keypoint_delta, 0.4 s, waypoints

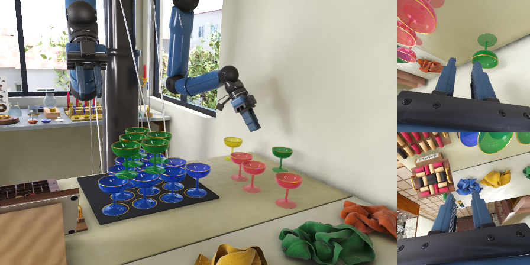R -261 98 771, 24 84 -49, 90 -1 43, 28. L 220 251 1142, 45 82 -37, 52 9 85, 28. Base. Camera 1070, 1 24 97, 100 -4 0

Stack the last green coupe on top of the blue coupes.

L592529513507501547550492535 B500500500
